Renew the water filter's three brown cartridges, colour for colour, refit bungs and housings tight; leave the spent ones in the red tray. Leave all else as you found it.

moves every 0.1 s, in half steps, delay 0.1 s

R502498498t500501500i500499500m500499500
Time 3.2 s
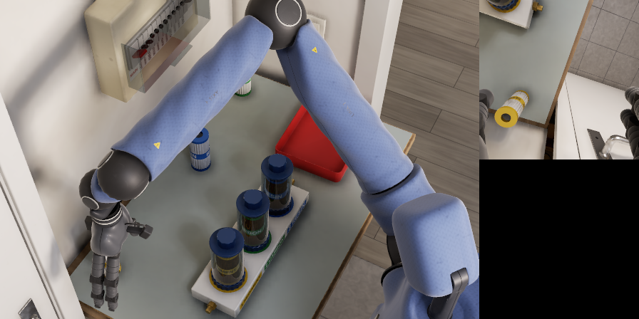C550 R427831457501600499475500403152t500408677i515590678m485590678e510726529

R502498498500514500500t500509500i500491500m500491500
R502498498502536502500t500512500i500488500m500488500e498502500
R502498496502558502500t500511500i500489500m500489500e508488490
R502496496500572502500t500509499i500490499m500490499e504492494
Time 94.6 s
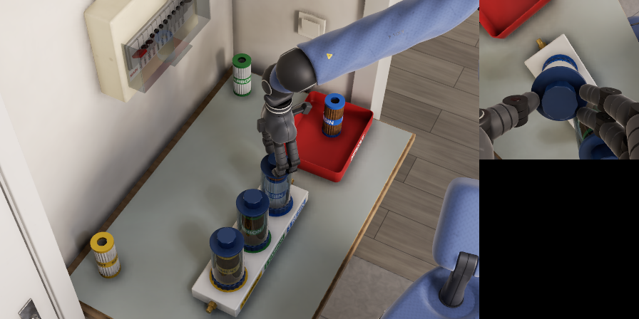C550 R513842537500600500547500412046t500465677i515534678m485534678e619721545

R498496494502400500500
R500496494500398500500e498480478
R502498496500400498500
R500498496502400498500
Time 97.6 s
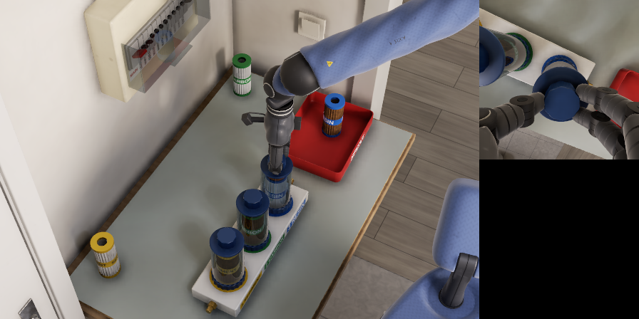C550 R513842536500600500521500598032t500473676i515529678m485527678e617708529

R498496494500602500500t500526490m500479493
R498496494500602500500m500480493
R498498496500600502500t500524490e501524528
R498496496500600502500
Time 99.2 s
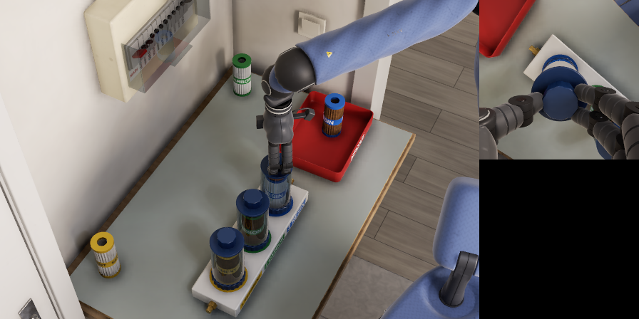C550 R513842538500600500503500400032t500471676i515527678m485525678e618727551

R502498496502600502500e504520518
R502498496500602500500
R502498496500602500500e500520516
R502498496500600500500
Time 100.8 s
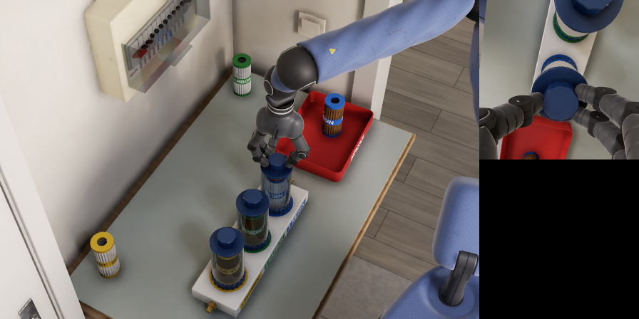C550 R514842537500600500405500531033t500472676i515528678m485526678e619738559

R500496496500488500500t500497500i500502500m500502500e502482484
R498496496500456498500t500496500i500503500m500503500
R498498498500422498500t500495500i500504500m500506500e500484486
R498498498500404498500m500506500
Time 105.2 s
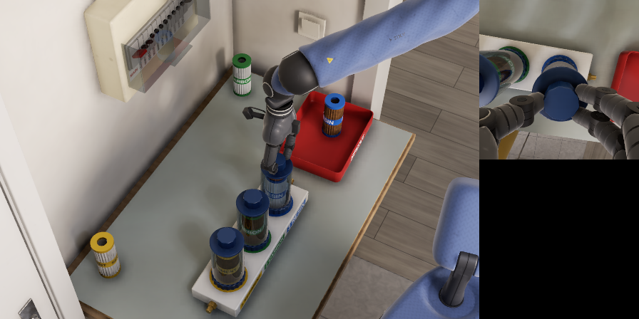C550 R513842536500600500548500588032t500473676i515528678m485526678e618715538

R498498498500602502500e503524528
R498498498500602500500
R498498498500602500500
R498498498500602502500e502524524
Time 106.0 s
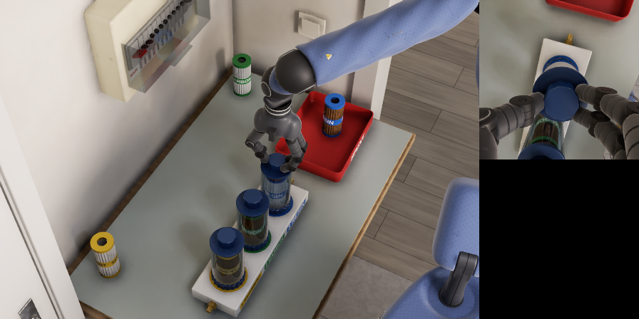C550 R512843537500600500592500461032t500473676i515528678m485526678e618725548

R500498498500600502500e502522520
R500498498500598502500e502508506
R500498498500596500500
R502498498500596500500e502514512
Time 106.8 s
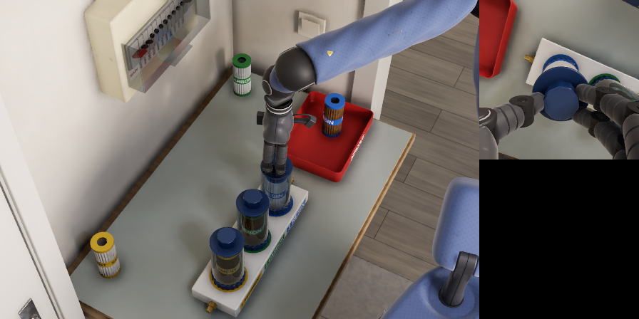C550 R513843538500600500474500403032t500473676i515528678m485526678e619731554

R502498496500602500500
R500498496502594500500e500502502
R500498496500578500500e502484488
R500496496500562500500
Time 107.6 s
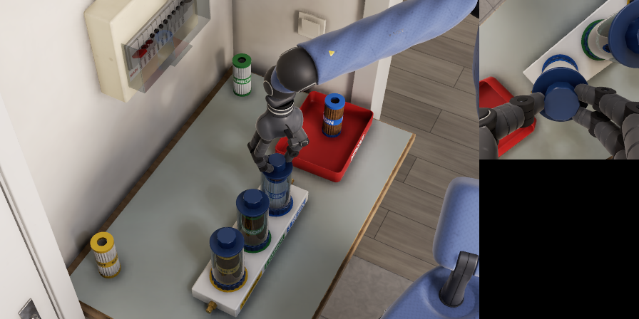C550 R514843537500600500404500471031t500473676i515527677m485527678e619732555

R498498500500514500500
hold
Rt500525490i500484495
hold
Rt500514496i500491498m500489497
Rt500501500i500499500m500499500
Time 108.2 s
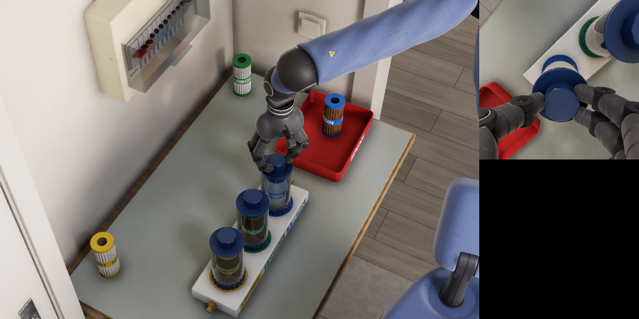C550 R514843537500600500403500476031t500473676i515526678m485527678e619733555

Rt500499500i500501500m500501500
Rt500498500i500502500m500502500
R500488498t500497500i500503500m500503500
R500464498500504500500t500495500i500506500m500506500e510480484
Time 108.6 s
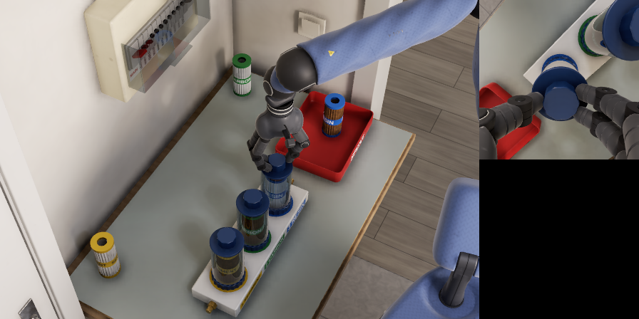C550 R514843538500600500403500478037t500470677i515529678m485529678e619733555

R494448486500506500500t500494500i500506500m500505500e505452460
R481446460500510500500t500496500e489448454
R465458433502514500500i500501500e467466465
R450476413500516500500e445484475
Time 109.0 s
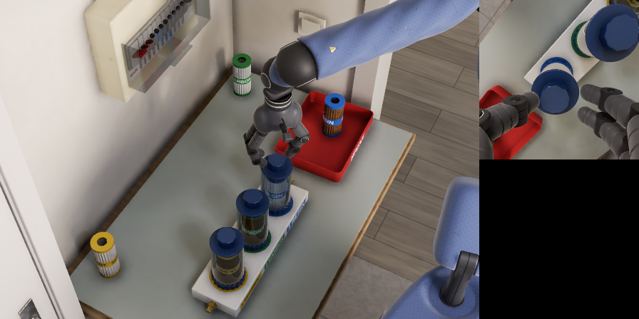C550 R511833533500600500401500483048t500464677i515535678m485535678e619725549

R444490403500516500500e436492479
R446496403500516500500e432498481
R458504419498516500500e444506489
R475518451498516502500
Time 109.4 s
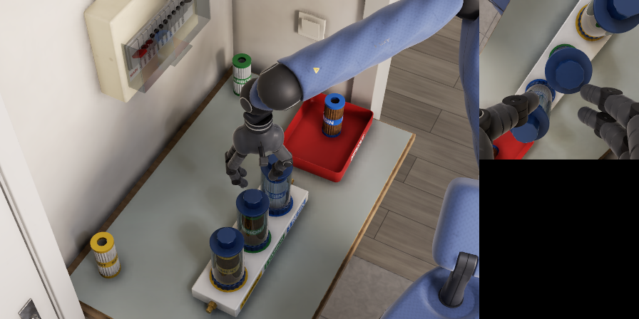C550 R500832514501600501400501495048t500464677i515535678m485535678e606721543

R490522478498512502500
hold
R500502496500502500500
hold
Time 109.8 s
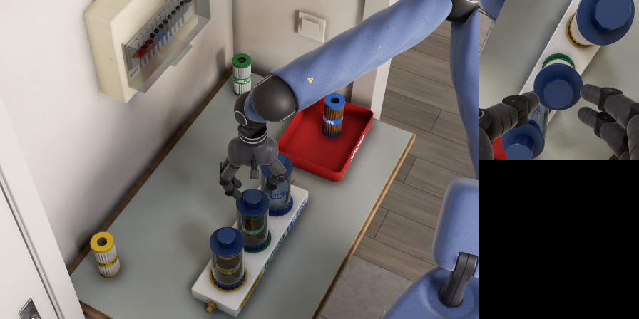C550 R498835510500600500400500502048t500464677i515535678m485535678e600724543

hold
R502516498
R506536500
R506538500
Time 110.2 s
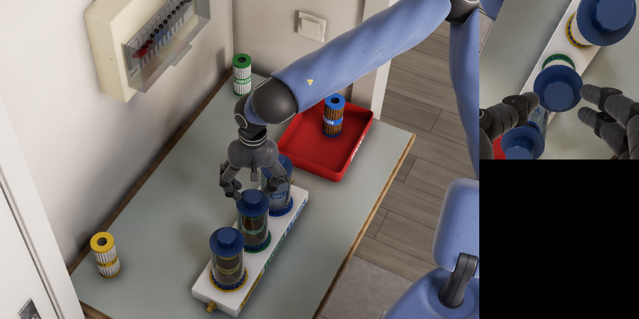C550 R498837510500600501400500502048t500464677i515535678m485535678e600724544

R502526498
R500512494
R500504494
hold
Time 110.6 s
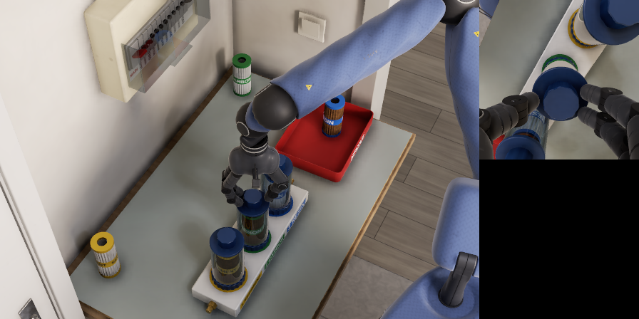C550 R499843510500600500400500502048t500464677i515535678m485535678e598727547

hold
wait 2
R498498498
hold
R498498498
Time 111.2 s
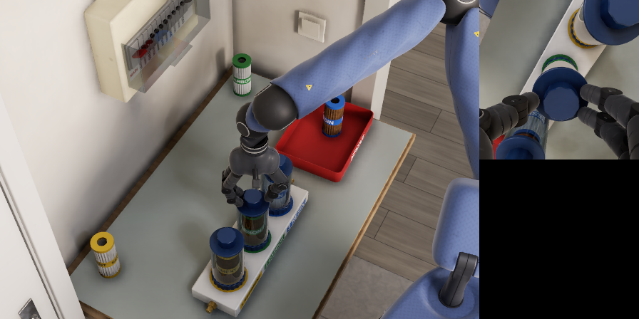C550 R499843510500600500400500502048t500464677i515535678m485535678e598728547

hold
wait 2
Rt500509500i500491500m500491500
Rt500504499i500497499m500497499
Rt500514496i500489497m500489497
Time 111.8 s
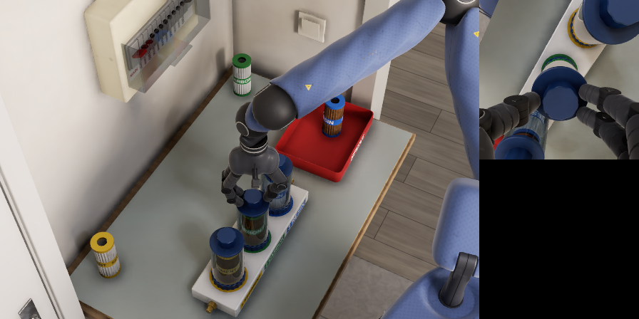C550 R498843510500600500400500502040t500468677i515531678m485531678e598728547

Rt500501500i500495500m500495500
Rt500499501i500501501
Rt500506499i500496500m500497500
Rt500520493i500487496m500488496
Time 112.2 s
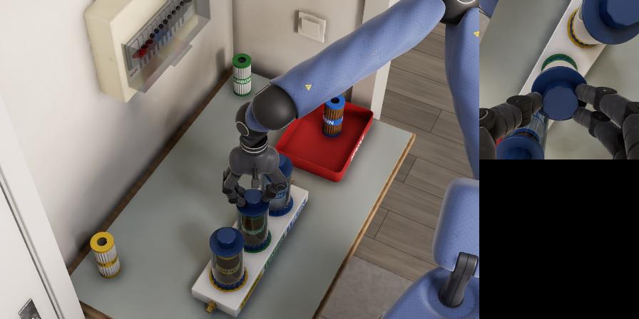C550 R498843510500600500400500502036t500470677i515529678m485527678e598728547

Rt500531487i500478492m500480492
Ri500478492m500479492
Rt500530487i500476492m500478492
R500496498500494500500e502496498
R498496498500482500500e504494496
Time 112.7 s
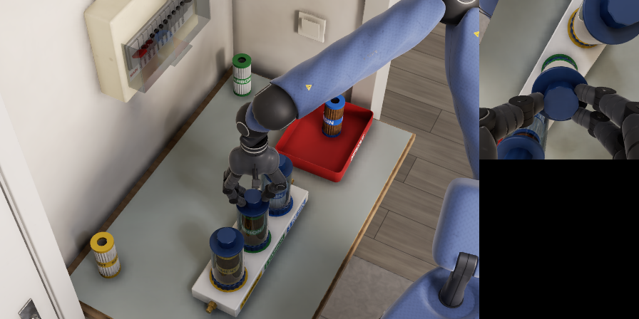C550 R499843510500600500400500502031t500472676i515527677m485526677e598728547

R498496498500466500500
R498496498500448500500
R498496500502428500500e502484486
R496496500502410498500
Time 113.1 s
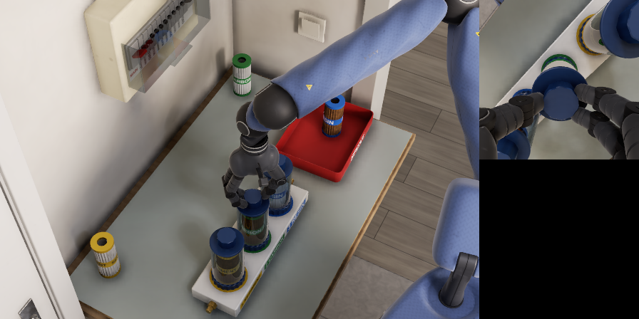C550 R498843511500600500403500474031t500472676i515527678m485526677e599726546

R496496498502398498500e500478478
R496496498500396498500
R496496498500396500500e502476476
R496496498502398500500t500529488i500477492m500479493
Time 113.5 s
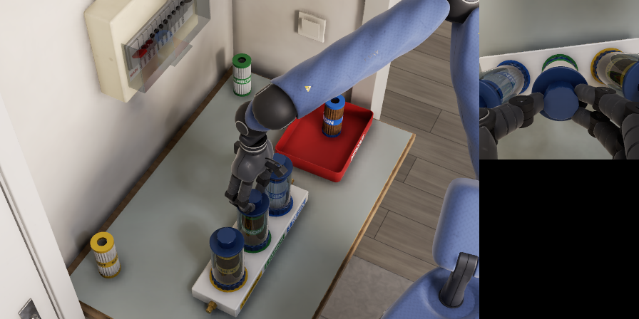C550 R498843511500600500444500417031t500472676i515527678m485526677e599722542

R496496496502398500500
R496496496502398498500e499478472
R496496496502398500500
R496496496502398500500e499474470
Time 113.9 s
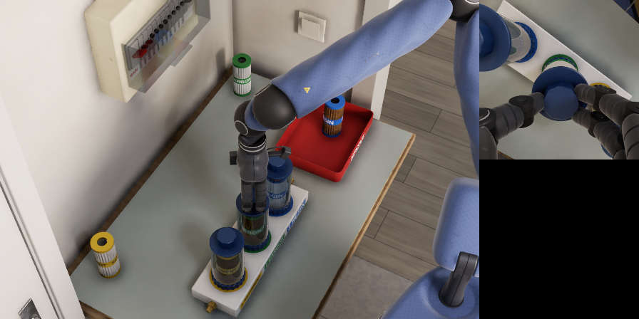C550 R498843511500600499514499401031t500473676i515527678m485526677e599717536

R498496496502398500500
R498496494504398500500t500528489i500477492e497476468
R498496494502398500500e501478468
R498496494502398500500
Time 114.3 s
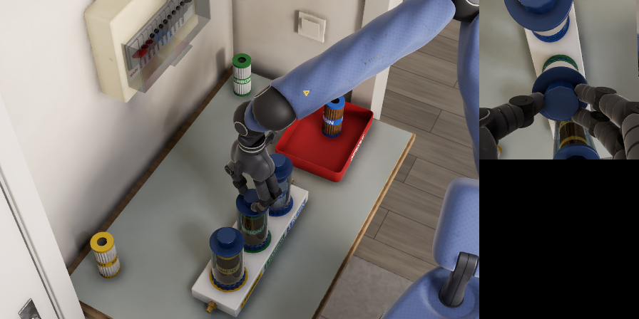C550 R497842510500600500577500437031t500473676i515527678m485526677e599712530

R498496496502398500500e501478470
R500496496502398500500t500527489i500478492m500480493
R500496496502398500500t500526489e501478468
R500496496500398500500t500526490i500479493
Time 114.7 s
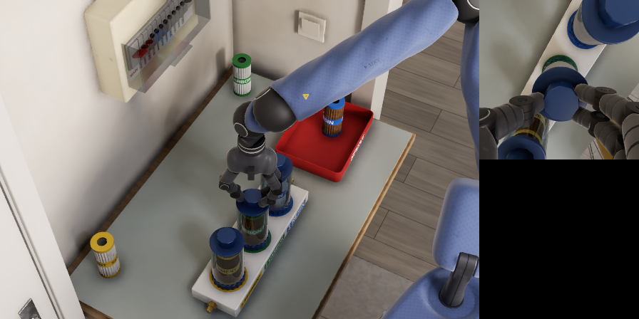C550 R498842510501600500600499505031t500473676i515527678m485526677e599708523

R500496496500398500500e501478466
R500496496500398500500
R502496498502398502500
R502496498502398502500e501480466
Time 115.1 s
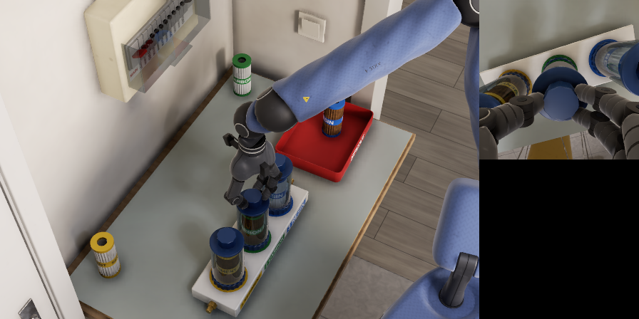C550 R498842509501600500570500571032t500473676i515527678m485526677e599703516

R502498498502398500500
R500498498500398498500e493482462
R500496500500414500500
R500498498500452500500t500525490m500481494
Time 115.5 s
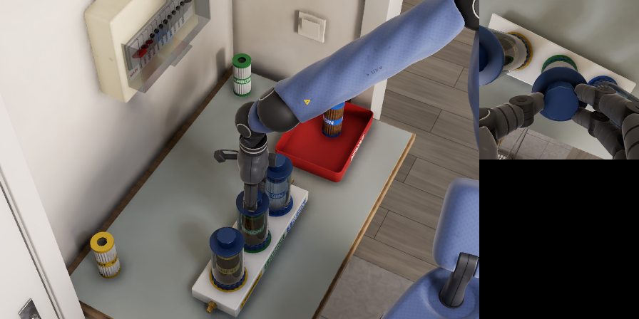C550 R498842510500600500505500600032t500472676i515527678m485526677e598699508

hold
R498498498
hold
Rt500516495i500487497m500489497
Rt500503499i500498499m500498499e502506514
R498498498502504500500t500499500i500501500m500501500e503512526
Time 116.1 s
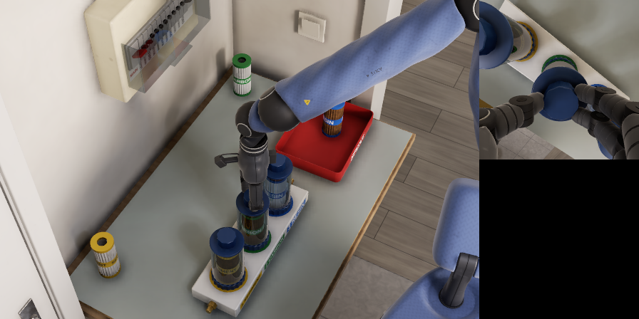C550 R499842510500600500492500600032t500472676i515527678m485526678e598698506

R498498498t500498500i500502500m500502500e503514532
R498498498500520500500t500497500i500503500m500503500e503514532
R498498496500558502500t500496500i500505500m500506500
R498498496500588502500t500495500
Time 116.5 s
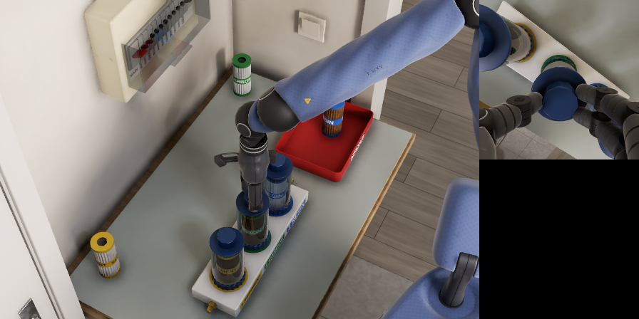C550 R498842510500600500498500600037t500469676i515530678m485528678e599700511

R500498496500600500500e501522538
R498498496500602500500t500498500
R496498496500600500500e499522534
R496498498500600500500
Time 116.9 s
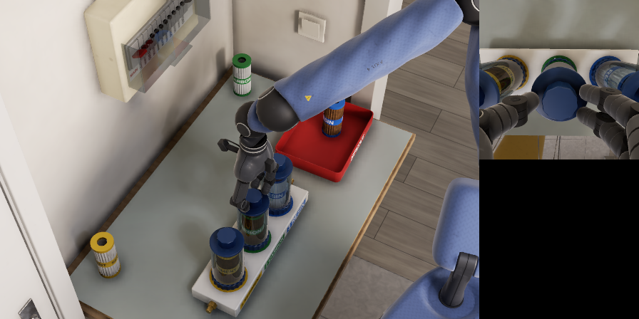C550 R498842510500600500561500579047t500464676i515534678m485533678e600704519

R498498498500600500500e499522534
R498498498500602502500
R498498498500600502500e499522534
R498498498500600500500
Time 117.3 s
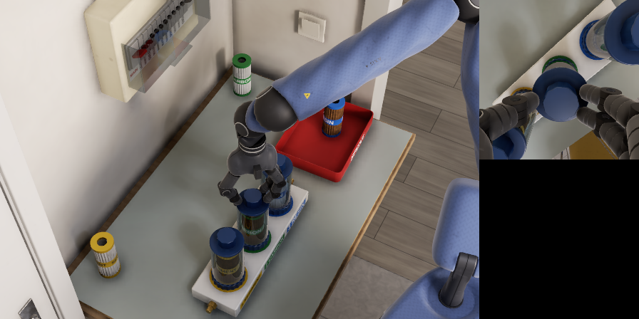C550 R498842510500600500598500518047t500464676i515534678m485533678e600709526

R498498498500600500500e497522530
R498498498500600500500
R500498498500600500500e501524530
R500498498500602500500
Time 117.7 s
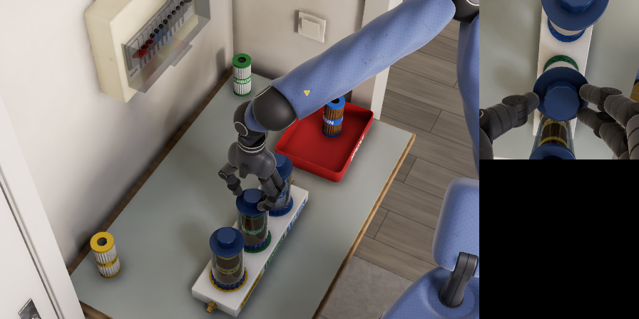C550 R497842510500600500586500448047t500464676i515534678m485533678e599713532

R502500500500602500500e499524528
R500498498500600502500
R502498498500600502500e499522526
R502498498500600500500
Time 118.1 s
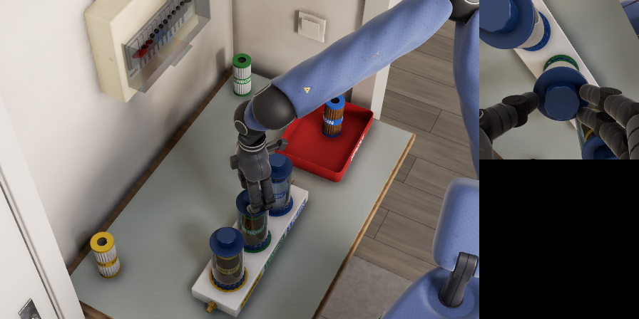C550 R498842511500600500529500404047t500464676i515534678m485533678e599718538

R502498498498600500500e496524524
R500500498498600500500
R500498498500600500500e498522522
R502498496500600500500
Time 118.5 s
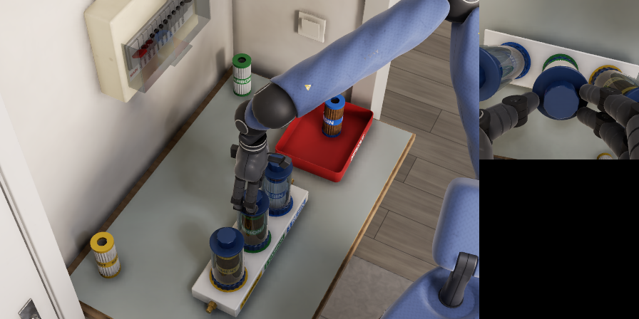C550 R498842511500600500458500409047t500464676i515534678m485533678e599723543

R502496494500596500500e500510510
R502498496500594500500e500506506
R500498496500596500500
R500500496500594502500e498520520
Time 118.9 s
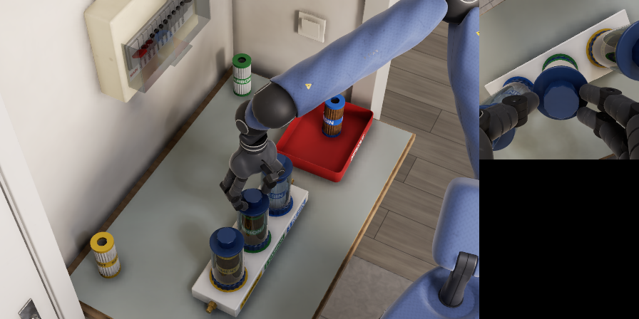C550 R498842511500600500409500459047t500464676i515534678m485534678e599725545

R500500498500564500500
R500496496500526500500
hold
R500498496
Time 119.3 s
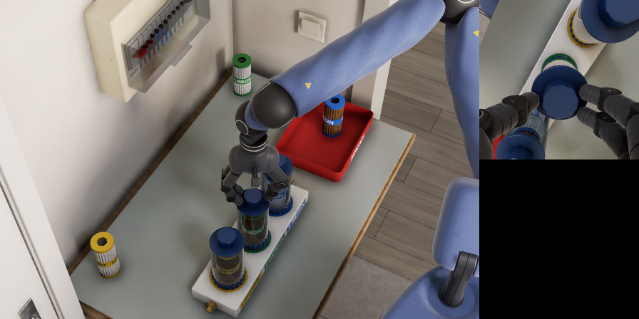C550 R498842511500600500400500504047t500464676i515534678m485534678e598728547

Rt500503500i500497500m500497500
Rt500510500i500495500m500491500
R500498496m500496500
Rt500505500i500495500m500496500
